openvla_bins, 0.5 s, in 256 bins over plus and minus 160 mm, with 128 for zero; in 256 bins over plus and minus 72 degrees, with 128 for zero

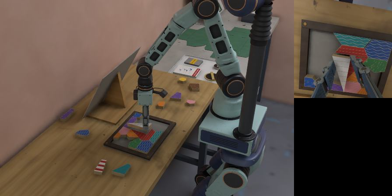R -4 110 1722, 1 85 53, -4 53 -84, 42. Base. Camera 1086, -1 -84 -54

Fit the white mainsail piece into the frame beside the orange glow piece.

128 138 135 129 127 129 67 128 128 128
